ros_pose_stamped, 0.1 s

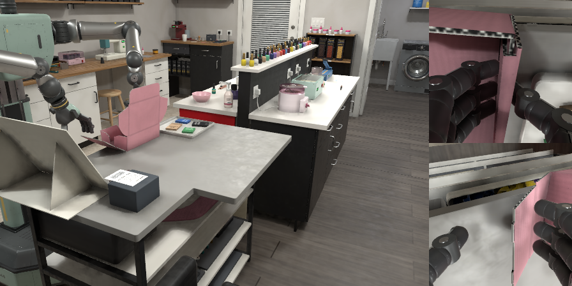R 503 -109 93, 9 38 -92, 2 92 39, 65, tips 0 -42 145, 23 41 146, 0 41 147, -23 41 147. L 558 244 41, 19 -1 -98, 6 100 0, 4, tips 0 13 144, 23 -9 146, 0 -9 146, -23 -9 146. Base. Camera 1583 -1079 588, -41 84 -36, 90 44 1
right_pose: {position: {x: 0.5025, y: -0.1087, z: 0.0927}, orientation: {x: 0.017, y: 0.979, z: 0.197, w: 0.043}}
right_gripper: {position: 0.0653}
right_thumb: {thumb_x: 0.0000, thumb_y: -0.0421, thumb_z: 0.1448}
right_index: {index_x: 0.0230, index_y: 0.0408, index_z: 0.1465}
right_middle: {middle_x: 0.0000, middle_y: 0.0409, middle_z: 0.1467}
right_ring: {ring_x: -0.0230, ring_y: 0.0408, ring_z: 0.1470}
left_pose: {position: {x: 0.5583, y: 0.2437, z: 0.0406}, orientation: {x: 0.029, y: 0.995, z: -0.004, w: 0.094}}
left_gripper: {position: 0.0036}
left_thumb: {thumb_x: 0.0000, thumb_y: 0.0126, thumb_z: 0.1441}
left_index: {index_x: 0.0230, index_y: -0.0085, index_z: 0.1456}
left_middle: {middle_x: 0.0000, middle_y: -0.0087, middle_z: 0.1456}
left_ring: {ring_x: -0.0230, ring_y: -0.0086, ring_z: 0.1462}
base: {forward: 0.0000, left: 0.0000, turn_left: 0.000}

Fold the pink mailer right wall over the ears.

right_pose: {position: {x: 0.5179, y: -0.1408, z: 0.0978}, orientation: {x: 0.015, y: 0.981, z: 0.185, w: 0.049}}
right_gripper: {position: 0.0657}
right_thumb: {thumb_x: 0.0000, thumb_y: -0.0422, thumb_z: 0.1447}
right_index: {index_x: 0.0230, index_y: 0.0412, index_z: 0.1465}
right_middle: {middle_x: 0.0000, middle_y: 0.0412, middle_z: 0.1468}
right_ring: {ring_x: -0.0230, ring_y: 0.0411, ring_z: 0.1470}
left_pose: {position: {x: 0.5575, y: 0.2443, z: 0.0327}, orientation: {x: 0.028, y: 0.995, z: -0.004, w: 0.091}}
left_gripper: {position: 0.0000}
left_thumb: {thumb_x: 0.0000, thumb_y: -0.0092, thumb_z: 0.1330}
left_index: {index_x: 0.0230, index_y: 0.0025, index_z: 0.1409}
left_middle: {middle_x: 0.0000, middle_y: 0.0005, middle_z: 0.1417}
left_ring: {ring_x: -0.0230, ring_y: 0.0027, ring_z: 0.1418}
